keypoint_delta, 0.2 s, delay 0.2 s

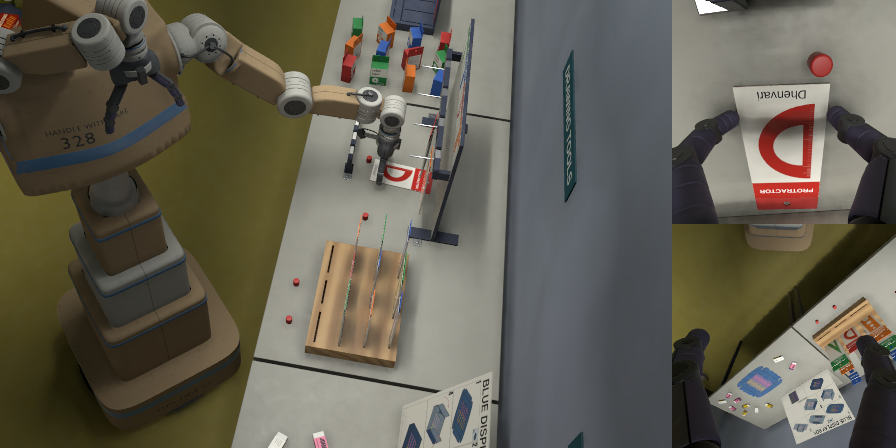R -293 1136 1041, 5 100 -8, 84 0 54, 126, tips 0 -74 146, 0 74 147. L 254 1715 1402, 0 100 0, 23 0 97, 77, tips 0 46 146, 0 -48 146. Base. Camera 1729, 6 82 57, 100 -7 0

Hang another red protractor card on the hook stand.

R500500500501500501501500501 L495502491498500480503500519t500492500i500512500 B500500500
